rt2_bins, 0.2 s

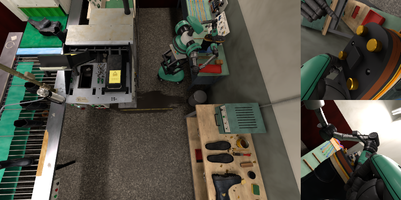R 340 -216 1066, 42 47 -78, 6 84 54, 0, tips 21 44 80, 18 47 124, 6 44 75, -10 40 66, -22 39 59. L 470 -74 1032, 39 -16 -91, 39 92 0, 96, tips 15 12 123, 21 -105 125, 4 -106 126, -13 -107 122, -28 -104 102. Base. Camera -873 -1035 2448, 10 25 -96, 94 -33 1

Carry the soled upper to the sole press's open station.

0 128 128 128 128 128 128 255 128 128 128 128 128 128 128 128 128 128 128 128 128 128 128 128 128 128 128 128 128 0 128 128 128 128 128 128 128 128 128 128 128 128 128 128 128 128 128 128
